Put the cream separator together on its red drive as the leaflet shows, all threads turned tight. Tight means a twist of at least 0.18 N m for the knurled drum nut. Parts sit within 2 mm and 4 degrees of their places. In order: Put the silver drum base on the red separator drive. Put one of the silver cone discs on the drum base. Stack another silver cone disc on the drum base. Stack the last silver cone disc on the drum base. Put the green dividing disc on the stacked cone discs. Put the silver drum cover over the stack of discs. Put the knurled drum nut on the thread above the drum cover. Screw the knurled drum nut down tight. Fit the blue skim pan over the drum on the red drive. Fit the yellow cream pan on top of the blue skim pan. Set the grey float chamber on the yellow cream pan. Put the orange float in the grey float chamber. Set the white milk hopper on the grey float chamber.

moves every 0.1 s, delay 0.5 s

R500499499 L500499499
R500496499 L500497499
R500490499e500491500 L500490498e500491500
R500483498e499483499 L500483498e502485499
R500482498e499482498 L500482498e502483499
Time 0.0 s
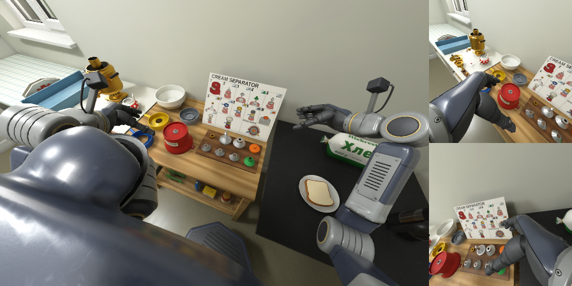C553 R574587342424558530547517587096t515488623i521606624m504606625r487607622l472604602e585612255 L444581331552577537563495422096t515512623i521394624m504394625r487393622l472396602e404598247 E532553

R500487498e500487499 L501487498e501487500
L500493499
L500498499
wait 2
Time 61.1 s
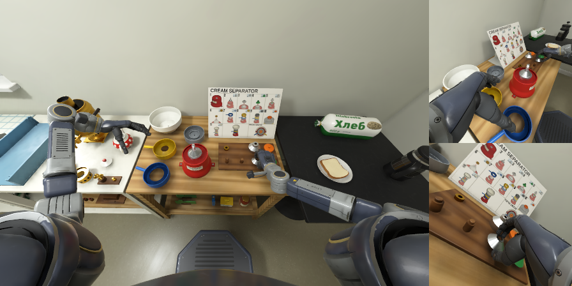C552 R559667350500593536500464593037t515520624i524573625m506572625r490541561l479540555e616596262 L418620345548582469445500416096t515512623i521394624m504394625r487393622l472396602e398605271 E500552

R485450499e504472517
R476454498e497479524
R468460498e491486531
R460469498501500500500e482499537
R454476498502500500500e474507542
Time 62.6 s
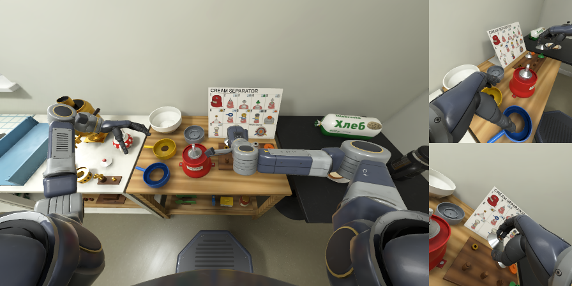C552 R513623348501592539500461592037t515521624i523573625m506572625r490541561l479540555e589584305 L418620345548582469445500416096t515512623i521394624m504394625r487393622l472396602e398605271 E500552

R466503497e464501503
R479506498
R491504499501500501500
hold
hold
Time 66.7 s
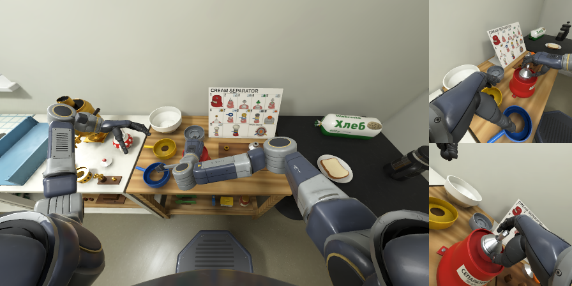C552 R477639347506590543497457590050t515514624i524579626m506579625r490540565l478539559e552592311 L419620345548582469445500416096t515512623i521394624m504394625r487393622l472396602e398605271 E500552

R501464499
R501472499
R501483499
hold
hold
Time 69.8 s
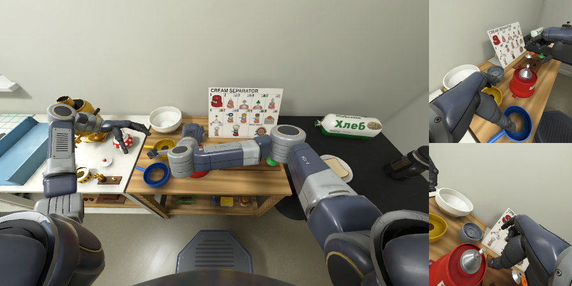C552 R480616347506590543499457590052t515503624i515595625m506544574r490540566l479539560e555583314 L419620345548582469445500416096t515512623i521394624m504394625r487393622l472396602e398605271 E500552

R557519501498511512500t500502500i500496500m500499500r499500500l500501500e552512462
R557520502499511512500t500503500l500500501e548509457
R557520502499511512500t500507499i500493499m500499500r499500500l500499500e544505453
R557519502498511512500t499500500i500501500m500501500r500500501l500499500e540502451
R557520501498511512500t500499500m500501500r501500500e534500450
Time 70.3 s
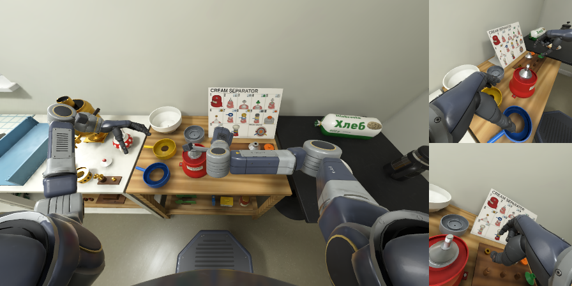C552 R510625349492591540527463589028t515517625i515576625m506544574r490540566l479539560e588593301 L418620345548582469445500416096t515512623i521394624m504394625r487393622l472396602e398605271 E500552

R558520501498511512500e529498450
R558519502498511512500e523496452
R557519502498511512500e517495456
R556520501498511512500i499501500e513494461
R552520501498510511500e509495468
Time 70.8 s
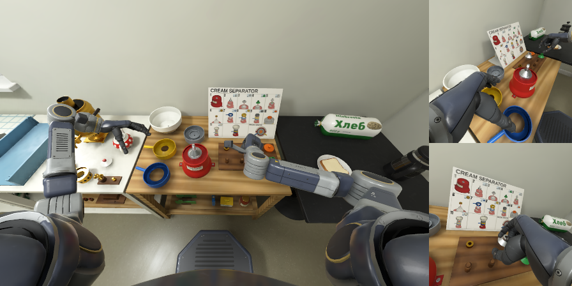C552 R537634350480590540550474583014t515526624i516567624m506543573r489540566l479539559e607596281 L418620345548582469445500416096t515512623i521394624m504394625r487393622l472396602e398605271 E500552

R545518501499509510500e505497476
R532518500499506507500
R516518499
R505514499500501500500
hold
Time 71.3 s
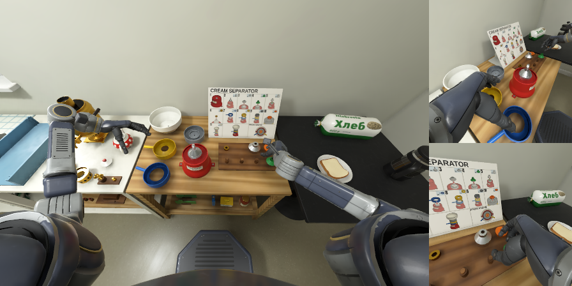C552 R570647352467585542572493570021t515521624i515572625m506544574r491540566l479539559e620593252 L418620345548582469445500416096t515512623i521394624m504394625r487393622l472396602e398605271 E500552

hold
hold
hold
R500500500
R499500500
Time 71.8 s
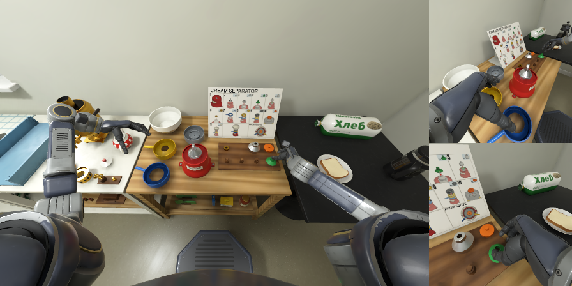C552 R581655352463582544577500564022t515521624i515572625m506544574r491540566l479539559e619595248 L418620345548582469445500416096t515512623i521394624m504394625r487393622l472396602e398605271 E500552

hold
hold
hold
R499509499
R499518499500500501500
R499521499e493511500
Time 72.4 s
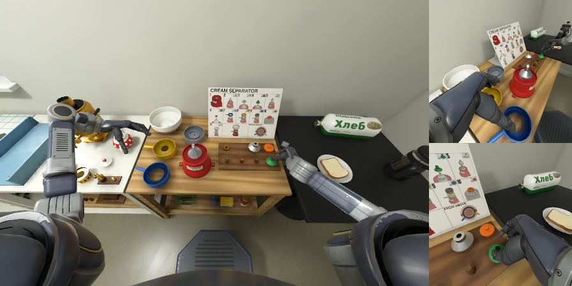C552 R581655352464582544577500564022t515521624i515572625m506544574r491540566l479539559e619595248 L418620345548582469445500416096t515512623i521394624m504394625r487393622l472396602e398605271 E500552

R499518499e494509500
R499510499e496506500
Re499502500
hold
hold
Rt500505500i500496500
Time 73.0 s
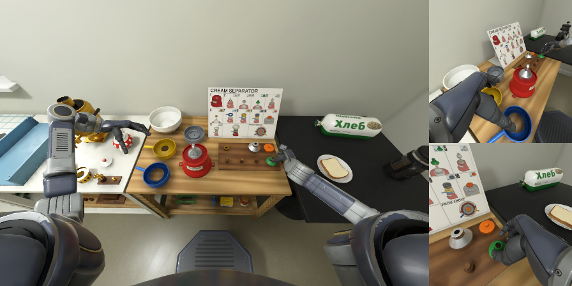C552 R580662353463582544577500564022t515521624i515572625m506544574r491540566l479539559e617599247 L418620345548582469445500416096t515512623i521394624m504394625r487393622l472396602e398605271 E500552

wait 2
Rt500504500i500496500
Rt500503500i500496500
Rt500503500
Rt500504500i500496500
Ri500496500
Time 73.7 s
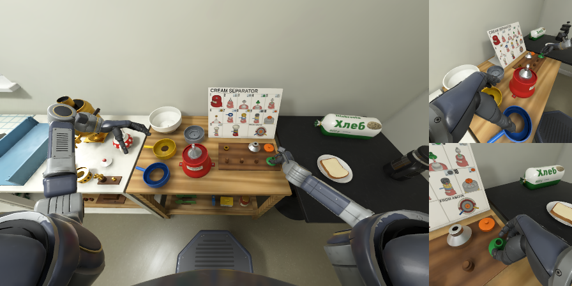C552 R580664352463582544577500564017t515525624i515570625m506544574r491540566l479539559e616600247 L418620345548582469445500416096t515512623i521394624m504394625r487393622l472396602e398605271 E500552

Rt499501500i500496500
Rt499498500i500496500
Rt500501500i500499500
Rt501506499i501497499
R500500499t501509498i501496499m500500497r500500497l501501498
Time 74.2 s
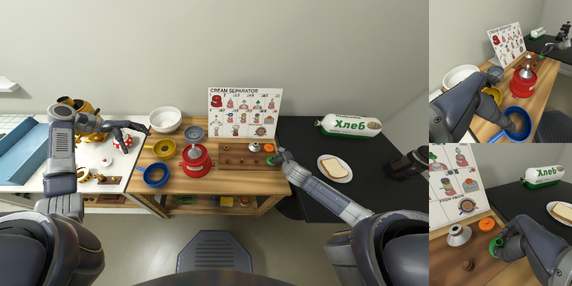C552 R580664352463582544577500564010t516529624i515565625m506544574r491540566l479539559e616600247 L418620345548582469445500416096t515512623i521394624m504394625r487393622l472396602e398605271 E500552

Rt500506499i500496499
Rt500506499m500500497l501500497
Ri500495499m500500497r500500497l500500498
Rm500500497l500500498
Rm500500497r499500497l500500498
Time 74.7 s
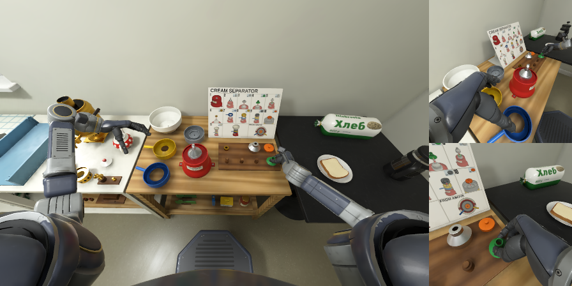C552 R580664352463582544577500564008t515530625i516562625m506544574r491540566l479539559e616600247 L418620345548582469445500416096t515512623i521394624m504394625r487393622l472396602e398605271 E500552

Rt501506498i501495498m500500497r499501498l500501498
Rt501507498m500500497
Ri501494498r500501498l500501499
R501500499t500507498r500501498l500501498
Rm500500499
Rr500501499
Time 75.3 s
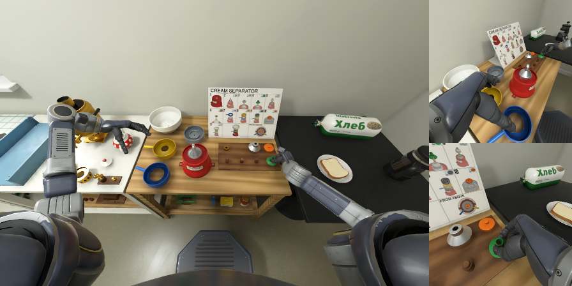C552 R580664352463582544577500564007t515531625i515562626m506544568r490540561l479539555e616600247 L418620345548582469445500416096t515512623i521394624m504394625r487393622l472396602e398605271 E500552

Rt500508498m500500499r500501499
hold
R501498499i501493498m500501499r500501499l500500499
R501487499t500509498m500501499
R501474499501499500500m500501498r500501499e510484503
R499461499l500501499e515474505
R496452499500499500500
R492448499500498500500t501508498
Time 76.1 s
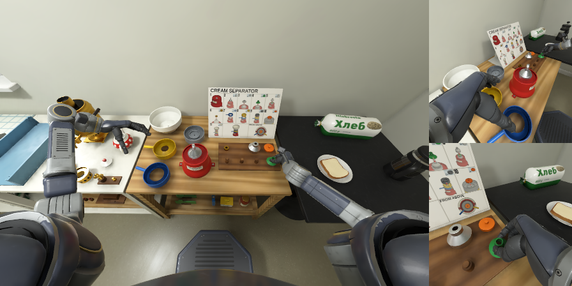C552 R580664352463582544577500564007t516531624i516562625m506544565r490542557l478541552e616600247 L418620345548582469445500416096t515512623i521394624m504394625r487393622l472396602e398605271 E500552

R487449499e512470512
R479452499t501510497i501491497r500500499
R471456499500498500500t501511497i501490497
R463464499500496500500t502511497e499487529
R457472498500495500500e496490534
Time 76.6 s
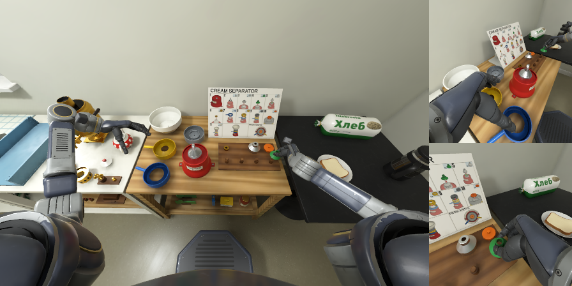C552 R579643352463582544576500565007t515532624i516562625m507545563r490543556l478542551e623588249 L418620345548582469445500416096t515512623i521394624m504394625r487393622l472396602e397605271 E500552

R452480498500494501500e490498537
R450486499500493501500e485503540
R448493498500494500500e481506543
R447497498500495500500e475507545
R448498498500495500500e470509543
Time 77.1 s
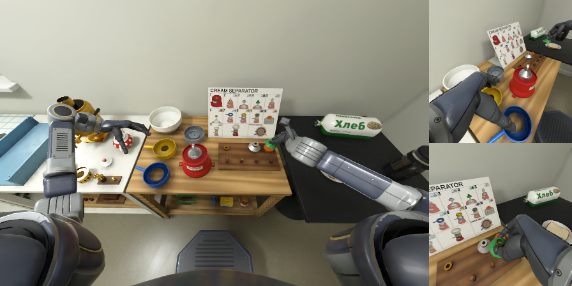C552 R562621352460582541572500569006t516532624i515562625m507545563r490543556l478542551e624578263 L418620345548582469445500416096t515512623i521394624m504394625r487393622l472396602e398605271 E500552

R448499498500495500500e467508541
R448499498501496500500e463506540
R448500498501496500500e460504537
R447500498500495501500e458503533
R447499498500495501500e457502529
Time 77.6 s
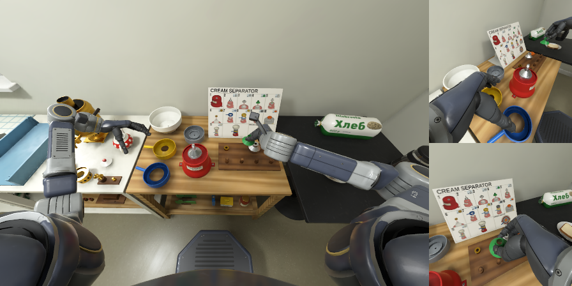C552 R536618351456582537565500576006t516532624i515562625m507545563r490543556l478542551e616580281 L418620345548582469445500416096t515512623i521394624m504394625r487393622l472396602e398605271 E500552

R448499498500495500500e455503525
R449499498500495500500e454500522
R450499498501495500500e456498518
R454500498501496500500e459499513
R467505498500497501500e471501507
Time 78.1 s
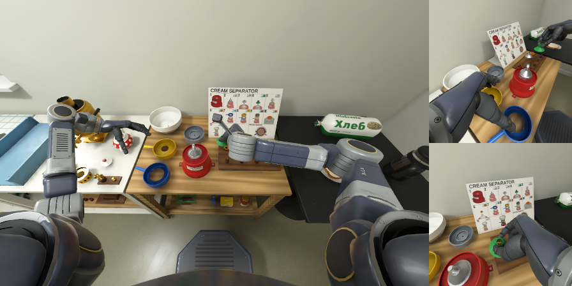C552 R507618350453582533558500581006t516532624i515562625m507545563r490543556l478542551e595583301 L418620345548582469445500416096t515512623i521394624m504394625r487393622l472396602e398605271 E500552

R482509498
R494507498
hold
hold
hold
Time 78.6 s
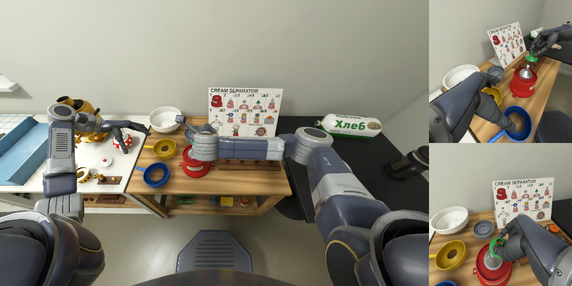C552 R479618349451582529551500586006t516532624i515562625m507545563r490543556l478542551e568583313 L418620345548582469445500416096t515512623i521394624m504394625r487393622l472396602e398605271 E500552

hold
R501507501
R500515502
R501517501
R501515499
R502513499e500503498
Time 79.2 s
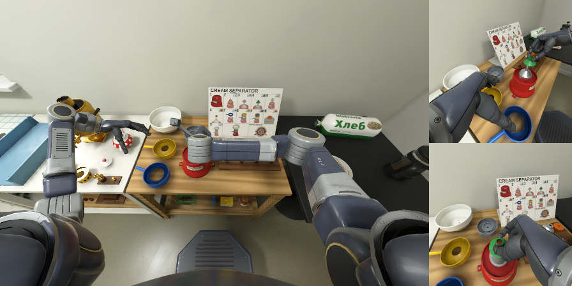C552 R477620349450582529551500586006t516532624i515562625m507545563r490543556l478542551e566584313 L418620345548582469445500416096t515512623i521394624m504394625r487393622l472396602e398605271 E500552

R501511499
R501510499
R501511499
R501511499
R501510499
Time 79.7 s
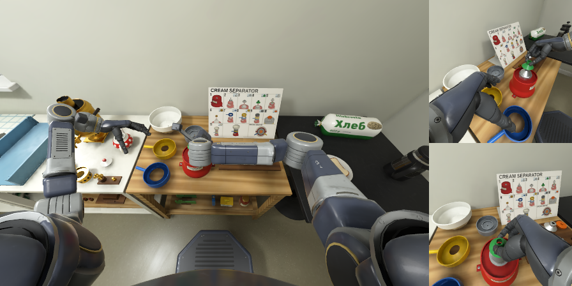C552 R477628349450582529551500586006t516532624i515562625m507545563r490543556l478542551e566588311 L418620345548582469445500416096t515512623i521394624m504394625r487393622l472396602e398605271 E500552

R501505499
hold
hold
hold
Rt500508498i501492498
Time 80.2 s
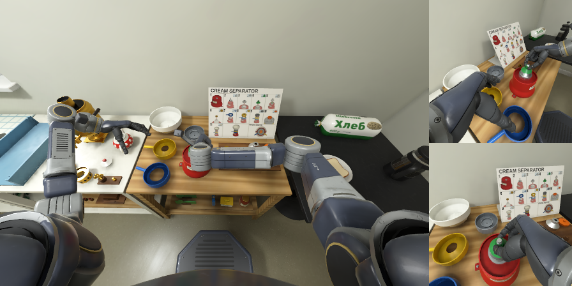C552 R477635349450582529550500586006t516532624i515562625m507545563r490543556l478542551e566591310 L418620345548582469445500416096t515512623i521394624m504394625r487393622l472396602e398605271 E500552

Rt500503499i500497499
Rt500499500i500501500
Rt500498500i500502500
Rt500497500i500503500
Rt500496500i500504500
Rt500488500i500512500m500498503r500498504l501498503
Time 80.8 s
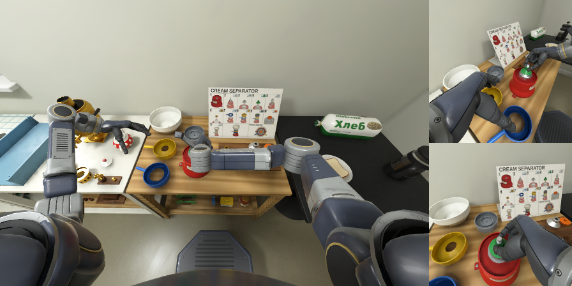C552 R477635350450582529550500586007t515532624i515562625m507545563r490543556l478542551e566591310 L418620345548582469445500416096t515512623i521394624m504394625r487393622l472396602e398605271 E500552

Rt500486500i500514500m500499506r500499504l500499504
Rr500498507l500499504
Rm500500506l500499502
Rm500500506r500500504l501498504
Rr500500502
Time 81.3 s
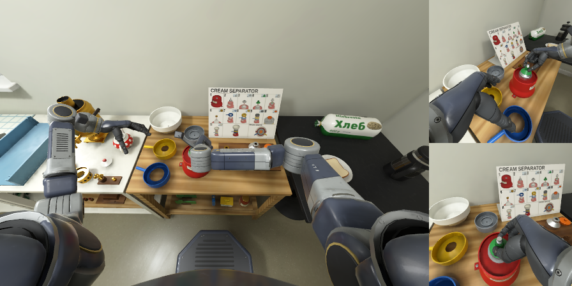C552 R477635350450582529550500586016t515526624i515568625m507545563r490543556l478542551e566591310 L418620345548582469445500416096t515512623i521394624m504394625r487393622l472396602e398605271 E500552

Rr500500502
Rl500500502
R502498499r500500502
R504489499e502493503
R509481501e507489504
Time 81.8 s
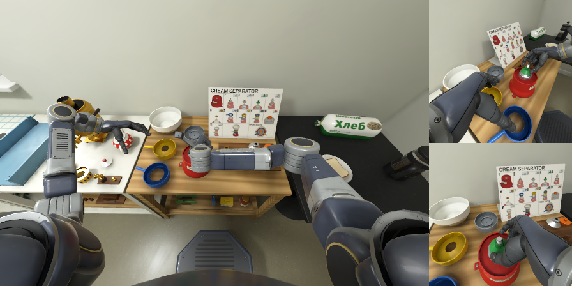C552 R477635350450582529550500586032t515515624i515579625m507544573r490541564l478539557e566591310 L418620345548582469445500416096t515512623i521394624m504394625r487393622l472396602e398605271 E500552

R525486507500501500500e522493498
R542498512500502500500e536498491
R552507514500503500500e544500485
R556511515500503500500e545500480
R556512515500503500500e544499477
R556513515500503500500e541498475
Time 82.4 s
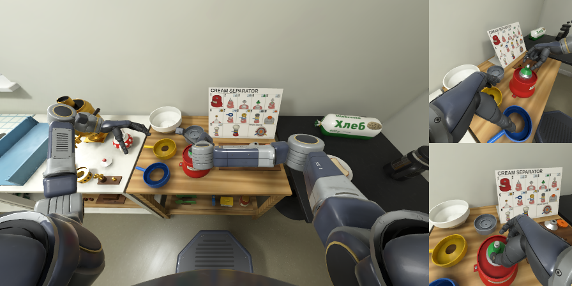C552 R482630351450582529551500586032t515514624i515579625m507544574r490541566l478539559e571588310 L419620345548582469445500416096t515512623i521394624m504394625r487393622l472396602e398605271 E500552

R556513516500503500500e537496474
R556512516500503499500e533495474
R556512516500503499500e529494475
R556513515500503500500e526493476
R557513515500503500500e522493477
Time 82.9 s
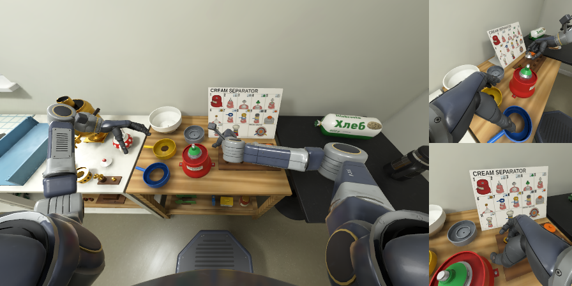C552 R511636360452582532556500583032t515514624i515579625m507544574r490541566l478539559e595588299 L418620345548582469445500416096t515512623i521394624m504394625r487393622l472396602e398605271 E500552

R556512516501503500500e518493480
R550513514501503500500e513493485
R543514511500503500500e508497489
R527515507
R511516503
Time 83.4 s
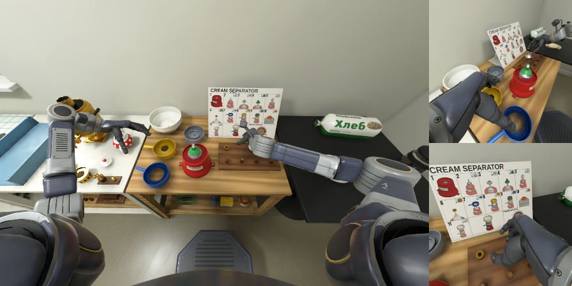C552 R538642369454582534560500580032t515514624i515579625m507544574r490541566l478539559e608585288 L418620345548582469445500416096t515512623i521394624m504394625r487393622l472396602e398605271 E500552

R502511500
hold
hold
hold
hold
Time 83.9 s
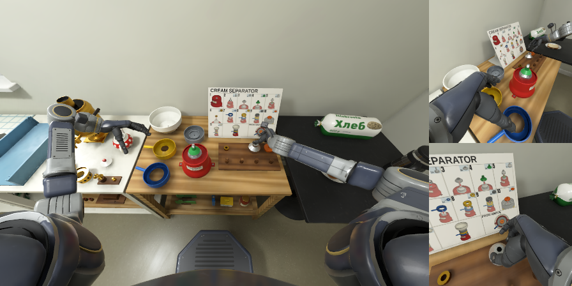C552 R560652375455582536563500578032t515514624i515579625m507544574r490541566l478539559e614585279 L418620345548582469445500416096t515512623i521394624m504394625r487393622l472396602e397605271 E500552

hold
R500509499
R500518498
R500521498e494512500
R501518498e495509501
R500510498e496506500
Re498503500
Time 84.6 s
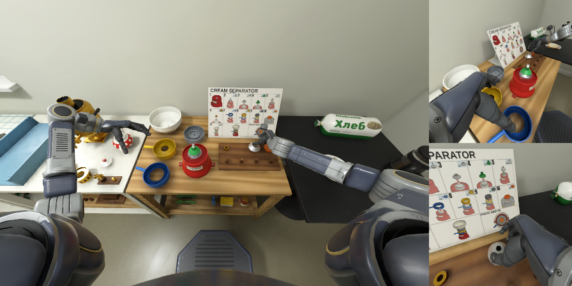C552 R560654375455582536563500578032t515514624i515579625m507544574r490541566l478539559e614587279 L418620345548582469445500416096t515512623i521394624m504394625r487393622l472396602e398605271 E500552

hold
hold
hold
hold
Rt500505500i500495500
